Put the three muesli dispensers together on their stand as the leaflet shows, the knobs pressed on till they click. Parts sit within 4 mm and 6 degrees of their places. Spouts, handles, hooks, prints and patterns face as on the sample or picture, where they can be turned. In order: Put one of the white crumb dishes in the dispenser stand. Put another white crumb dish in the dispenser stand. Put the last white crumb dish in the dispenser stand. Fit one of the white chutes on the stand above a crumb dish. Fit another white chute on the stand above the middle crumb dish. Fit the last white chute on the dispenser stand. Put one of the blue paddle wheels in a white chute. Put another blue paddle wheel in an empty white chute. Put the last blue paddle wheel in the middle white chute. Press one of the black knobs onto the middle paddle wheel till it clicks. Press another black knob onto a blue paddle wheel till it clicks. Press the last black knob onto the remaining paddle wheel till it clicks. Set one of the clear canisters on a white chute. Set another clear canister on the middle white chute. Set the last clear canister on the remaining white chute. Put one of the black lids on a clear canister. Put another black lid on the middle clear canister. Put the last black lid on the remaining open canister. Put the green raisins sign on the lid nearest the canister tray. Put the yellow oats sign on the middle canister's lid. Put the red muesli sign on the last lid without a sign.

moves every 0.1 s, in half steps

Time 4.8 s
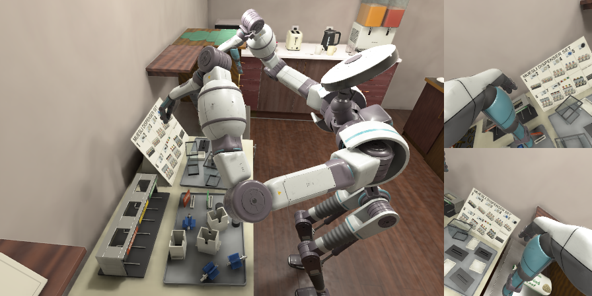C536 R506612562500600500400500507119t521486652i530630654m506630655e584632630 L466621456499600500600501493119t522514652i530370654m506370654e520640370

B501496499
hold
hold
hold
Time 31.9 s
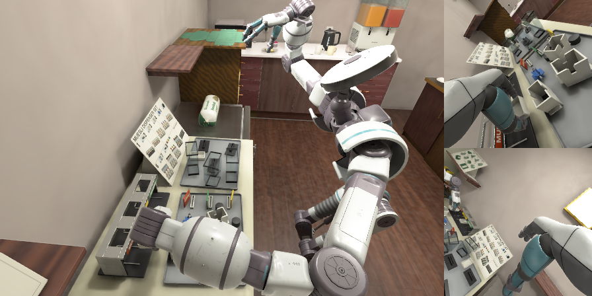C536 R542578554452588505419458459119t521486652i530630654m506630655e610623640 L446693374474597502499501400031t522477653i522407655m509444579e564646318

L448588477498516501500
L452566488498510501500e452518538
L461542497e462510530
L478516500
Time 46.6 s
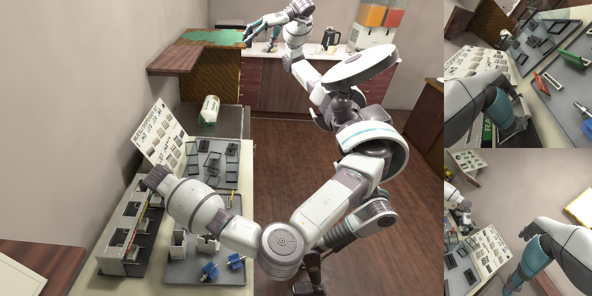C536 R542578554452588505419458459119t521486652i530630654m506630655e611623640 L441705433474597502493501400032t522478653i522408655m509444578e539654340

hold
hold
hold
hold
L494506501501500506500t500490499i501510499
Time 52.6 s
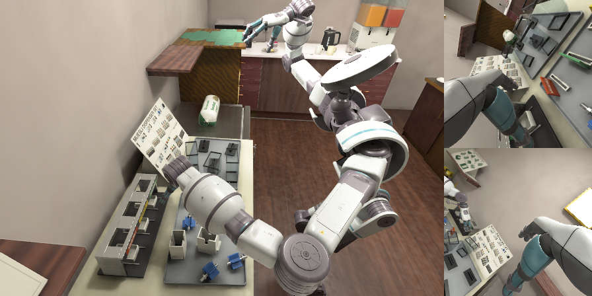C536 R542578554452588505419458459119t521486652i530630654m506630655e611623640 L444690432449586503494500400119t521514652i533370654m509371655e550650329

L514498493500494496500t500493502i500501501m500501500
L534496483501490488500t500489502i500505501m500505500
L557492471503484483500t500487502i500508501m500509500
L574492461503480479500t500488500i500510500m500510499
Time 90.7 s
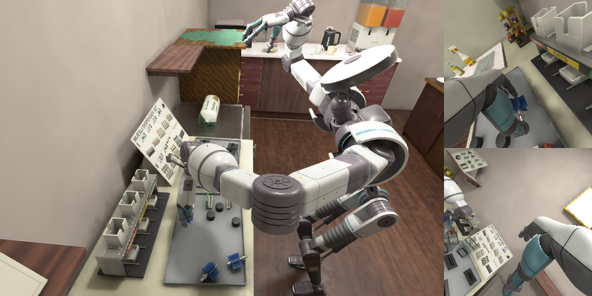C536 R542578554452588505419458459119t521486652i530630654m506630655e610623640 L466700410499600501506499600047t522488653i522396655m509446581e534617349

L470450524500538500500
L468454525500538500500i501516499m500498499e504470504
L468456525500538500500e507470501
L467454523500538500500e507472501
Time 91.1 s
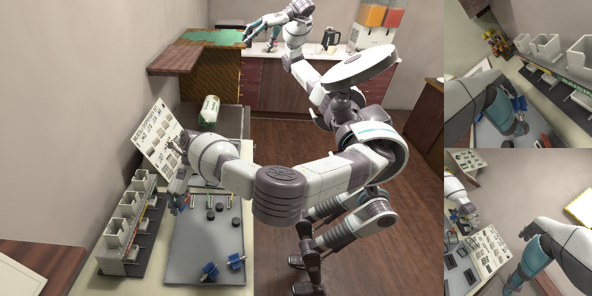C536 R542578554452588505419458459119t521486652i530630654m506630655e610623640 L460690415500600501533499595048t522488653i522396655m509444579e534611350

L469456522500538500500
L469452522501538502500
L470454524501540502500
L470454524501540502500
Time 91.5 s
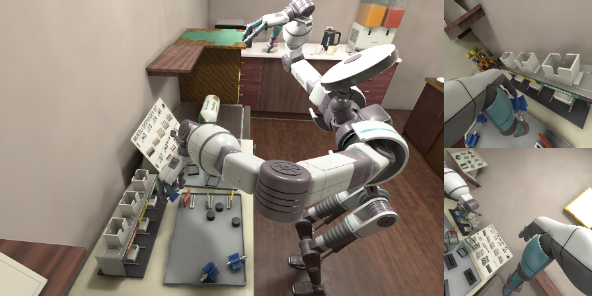C536 R542578554452588505419458459119t521486652i530630654m506630655e611623640 L453681420500600500558500582048t522488653i521396655m509444578e536607350

L468454525501538502500e510478497
L470456524501538502500
L470454524501538502500
L468454525501538502500
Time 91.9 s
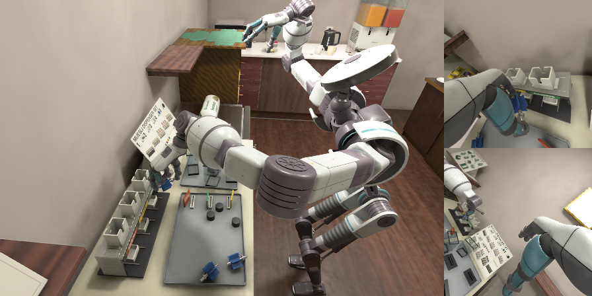C536 R542578554452588505419458459119t521486652i530630654m506630655e610623640 L447672425500600500578500563048t522488653i521396655m509444578e537603350

L468456525501538502500
L467460523501538502500e504494498
L463464521503538501500e504494498
L458470519502538499500e500500500
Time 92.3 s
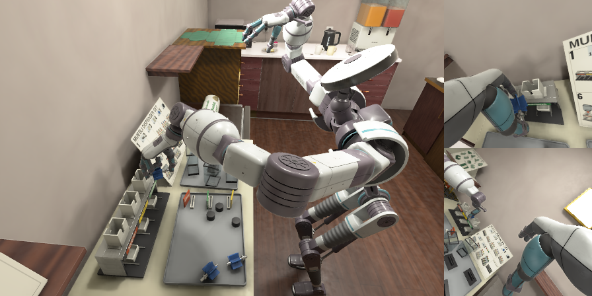C536 R542578554452588505419458459119t521486652i530630654m506630655e610623640 L440663430500600500592500539048t522488653i521396655m509444578e538602350

L454476516502538499500e496506502
L448484513501538502500e493512504
L446492509501538502500e491516504
L443500506503538501500e489520505
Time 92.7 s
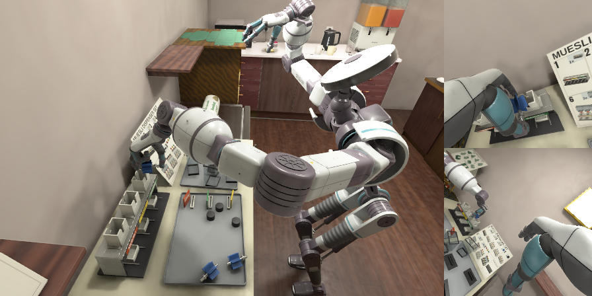C536 R542578554452588505419458459119t521486652i530630654m506630655e611623640 L429659432500600499599500512048t522488653i521396655m509444578e536604352

L445502505503536501500e487522509
L459518503503526501500e487524506
L479534502501514502500e492520502
L493526499e498512496
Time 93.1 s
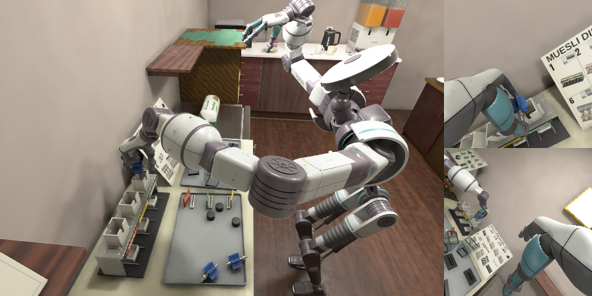C536 R542578554452588505419458459119t521486652i530630654m506630655e611623640 L421662433500600500600500493048t522488653i521396655m509444578e533608353

hold
hold
hold
hold
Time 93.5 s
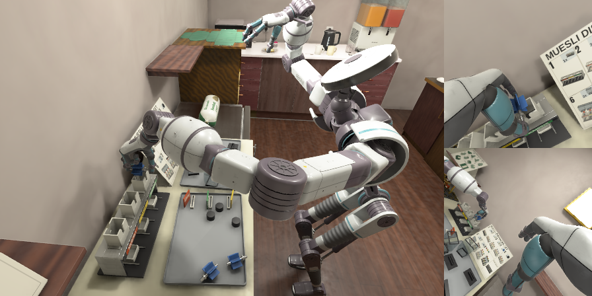C536 R542578554452588505419458459119t521486652i530630654m506630655e611623640 L421663433499600500600501493048t522488653i521396655m509444578e533608353

hold
hold
hold
L501514502501500497500
L500528504
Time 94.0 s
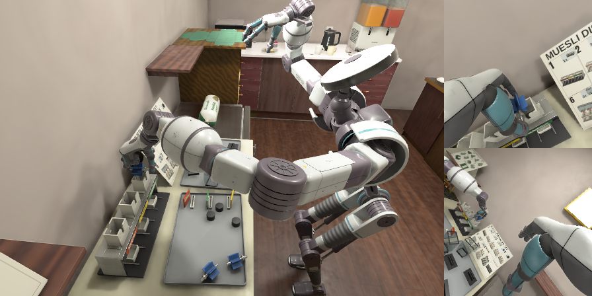C536 R542578554452588505419458459119t521486652i530630654m506630655e611623640 L421664433500600501600500493048t522488653i521396655m509444578e533609353

L500538504
L499538503
L500538500
L502536499
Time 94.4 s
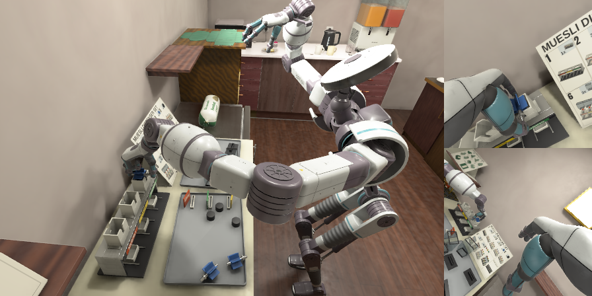C536 R542578554452588505419458459119t521486652i530630654m506630655e611623640 L421672434500600501600500493048t522488653i521396655m509444578e532612353

L502534499e499508498
L500530500
L500516500
hold
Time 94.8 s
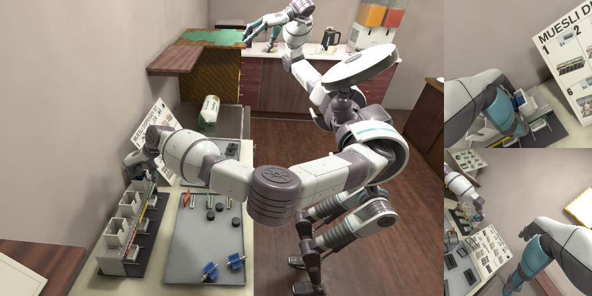C536 R542578554452588505419458459119t521486652i530630654m506630655e611623640 L421678434500600501600500493048t522488653i521396655m509444578e532614353

hold
L500500500
Lt501487499i501512499
Lt500496500i500504500
Lt500501500i500499500
hold
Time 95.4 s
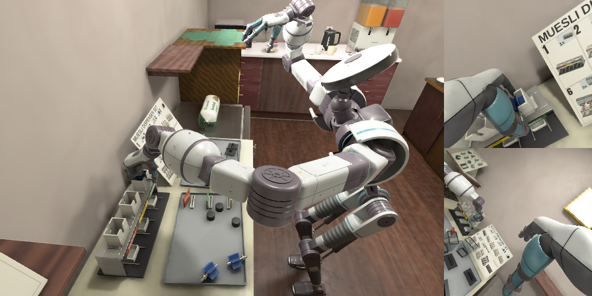C536 R542578554452588505419458459119t521486652i530630654m506630655e611623640 L421678434500600501600500493051t522490653i521394655m509444578e532614353

Lt500501500i500499500
Lt500501500
Lt500503500i500497500
Lt500507500i500493500m500501504
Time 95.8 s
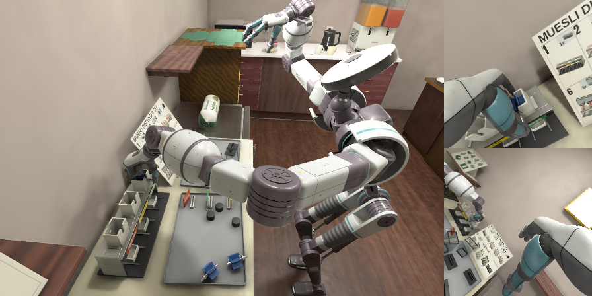C536 R542578554452588505419458459119t521486652i530630654m506630655e611623640 L421678433500600501600500493053t522491653i521393655m509444578e532614353

Lt500509500i500491500m500502509
Lt500506500i500494500m500502509
Lm500501509
Lm500500506
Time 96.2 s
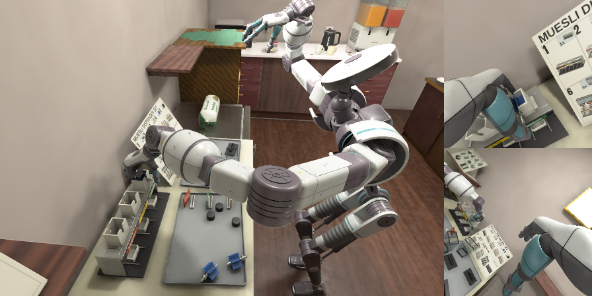C536 R542578554452588505419458459119t521486652i530630654m506630655e611623640 L421678434500600501600500493063t522499653i521385655m509446589e532614353

L500498500
L500486500m500500502
L500470500m500500501
L500452500
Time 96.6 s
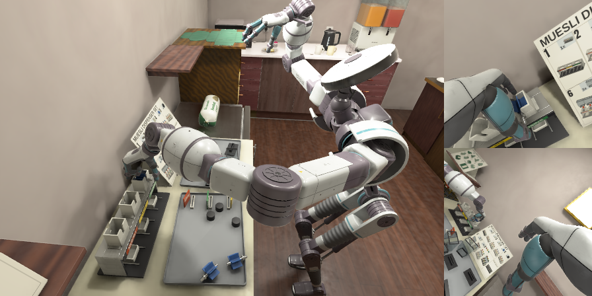C536 R542578554452588505419458459119t521486652i530630654m506630655e611623640 L421674433500600501600500493063t522499653i521385655m509446592e532613353

L500442500
L500448500e502472508
L500464500e503478505
L498482501
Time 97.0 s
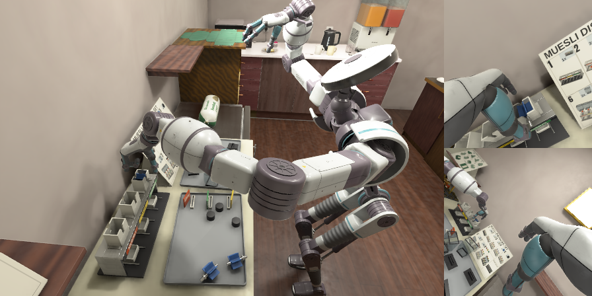C536 R542578554452588505419458459119t521486652i530630654m506630655e611623640 L421664434500600501600500493063t522499653i521385655m509446592e533609353

L500494500
hold
L499500498
L501500497t500499500i500501500
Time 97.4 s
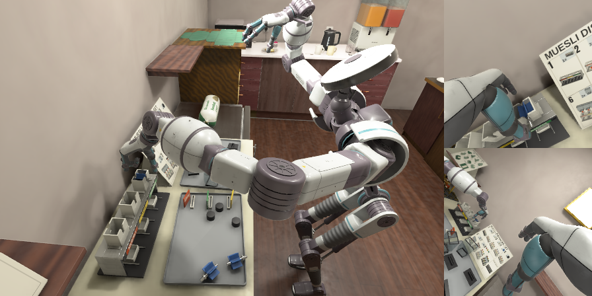C536 R542578554452588505419458459119t521486652i530630654m506630655e611623640 L421664433500600501600500493063t522499653i521385655m509446592e533609353

L512498485500504500500t500495500i500505500
L529496468500508500500t500492500i500508500
L550492444500512500500t499496500i500505500
L564490427500514500500t499496500i500505500
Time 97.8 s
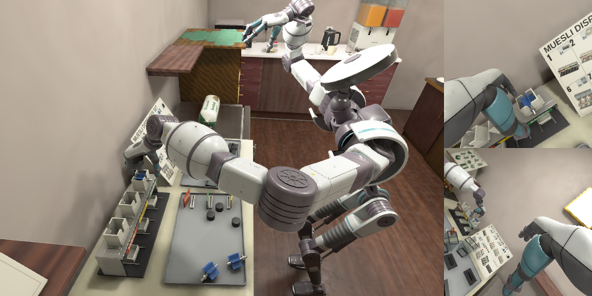C536 R542578554452588504419458459119t521486652i530630654m506630655e611623640 L428663426500600500599500487054t521493653i521391655m509446592e538610346

L572488417500518500500t500496500i500503500e573510414
L575490418500518500500t500497500i500504500e579512416
L575492418502518499500t500501500i500501500e580520419
L574492420501518497500t500501500e581522426
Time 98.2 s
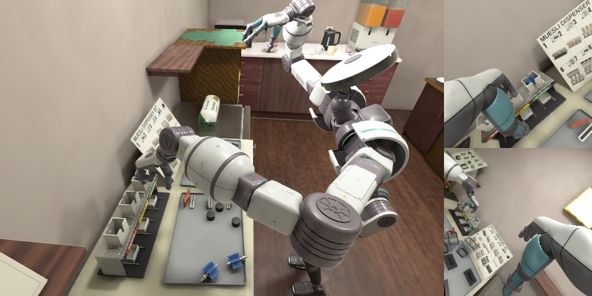C536 R542578554452588505419458459119t521486652i530630654m506630655e611623640 L441661411499600500597501476050t521490653i521395655m509446592e554613328

L575494418501520497500t500494500i500506500m500500499e584524431
L577496417501520497500t500499500i501500500m500500501
L577498417501520497500t500497500i500502500m500500501
L576504419501520497500t500501500i500497500m500500501
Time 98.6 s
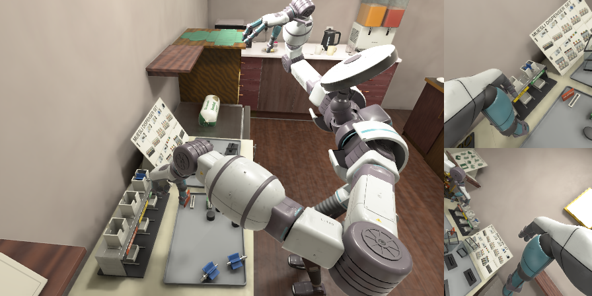C536 R542578554452588505419458459119t521486652i530630654m506630655e610623640 L459660392499600500592501461047t521488653i522397655m509446593e572619315

L572518421501520497500
L571530424501520497500t500501500
L566548427499520498500
L560560432499520498500
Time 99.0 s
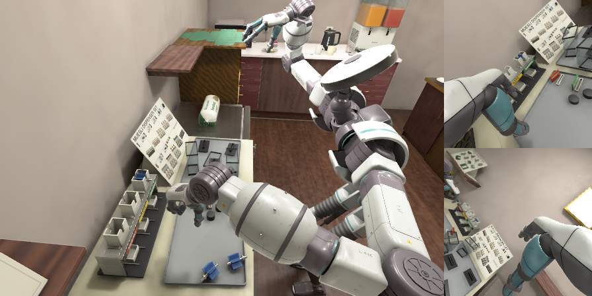C536 R542578554452588505419458459119t521486652i530630654m506630655e610623640 L473668377499600500586501449048t521489653i521395655m509446593e590628305

L554574439501520497500
L551582445502520499500
L546588448500518500500
L545586451499518498500
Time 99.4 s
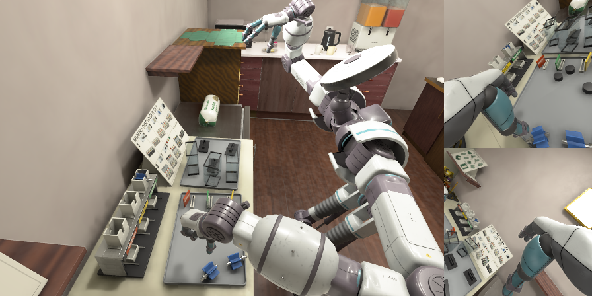C536 R542578554452588505419458459119t521486652i530630654m506630655e610623640 L484685365499600500578501437048t521489653i521395655m509446593e604636301

L543584452499518498500
L540582455500516500500
L529570470500512500500
L516552483
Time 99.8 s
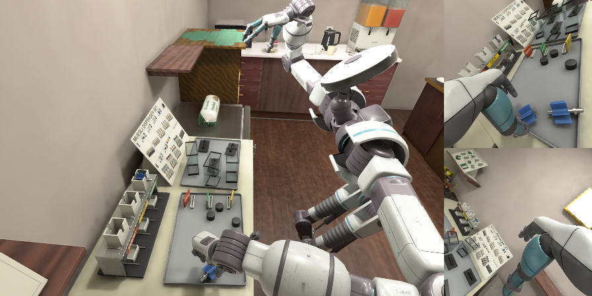C536 R542578554452588505419458459119t521486652i530630654m506630655e610623640 L491700358499600500571501429048t521489653i521395655m509446593e613639299

L504528496
hold
hold
hold
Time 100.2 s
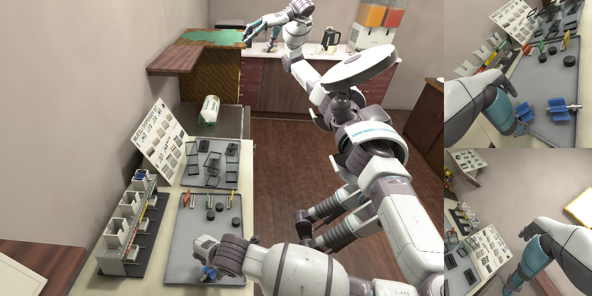C536 R542578554452588505419458459119t521486652i530630654m506630655e610623640 L491703357499600500571500429048t521489653i521395655m509446593e614640299

hold
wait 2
L500516496t500499500i500501500
L501532493502502499500t500495500i500505500
L502540495t500492500i500508500
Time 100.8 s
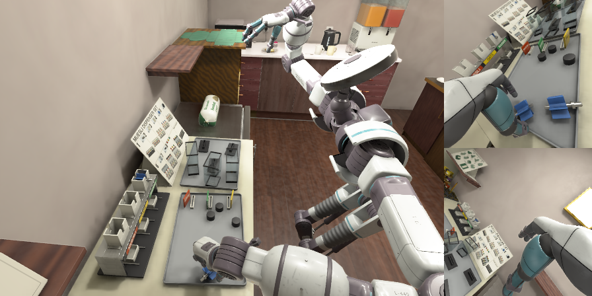C536 R542578554452588505419458459119t521486652i530630654m506630655e610623640 L491706356500600500571500429047t521488653i521396655m509446593e613640299

L502536499t500489500i500511500
L503524501t500489500i501511500
Lt500490500i500505500
L500504500t500502500i500501500
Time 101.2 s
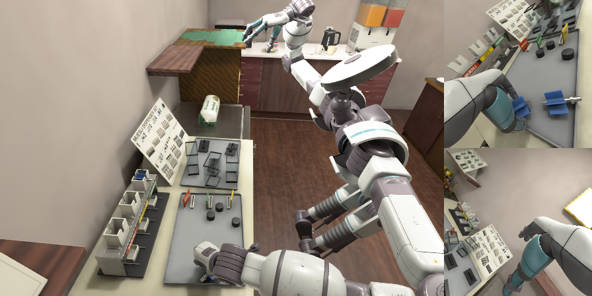C536 R542578554452588505419458459119t521486652i530630654m506630655e610623640 L492710356500600500570500429031t521478654i522408655m509446593e613640299

Lt501498499i501505499m500500499
Lt501492498i501512498m500500496
Lt501484497i502518496
Li502515497m500500496
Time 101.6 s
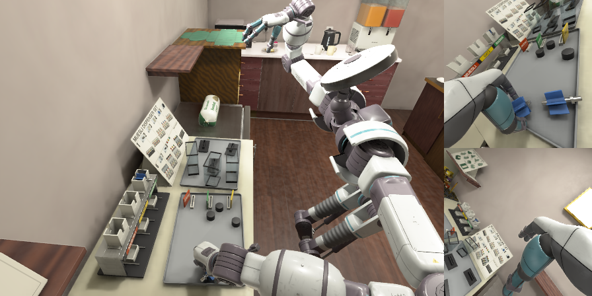C536 R542578554452588505419458459119t521486652i530630654m506630655e610623640 L492711356500600500570500429030t521478653i522410654m509446590e613640300

Lt501481497i502516497m500500496
L500500500m500500496
L501490502501494502500t501482497m500500496
L499482503501488502500m500500496
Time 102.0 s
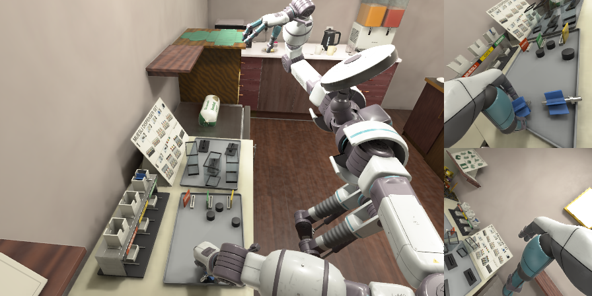C536 R542578554452588505419458459119t521486652i530630654m506630655e610623640 L492710356500600500571500429029t521477653i522411654m509446586e613640299

L500482504500478500500
L499492507500468500500m500500496
L498498510500462500500
L498500510500460500500
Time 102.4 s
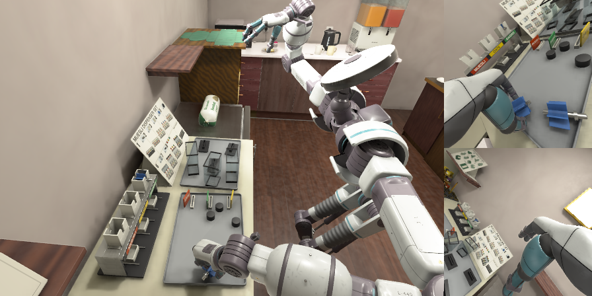C536 R542578554452588505419458459119t521486652i530630654m506630655e610623640 L491708358500600501584500446029t521477653i522410654m509446581e616640299

L498500510498460501500m500499498
L500500509498460501500
L500498509501460502500
L500498509501460502500
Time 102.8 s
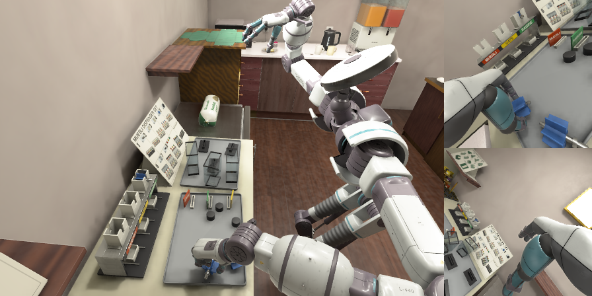C536 R542578554452588505419458459119t521486652i530630654m506630655e610623640 L491708359499600501596501472029t521477653i522410654m509445579e617640299

L500500509500460500500
L498500510500460500500
L497500508500460500500
L498500510500460500500
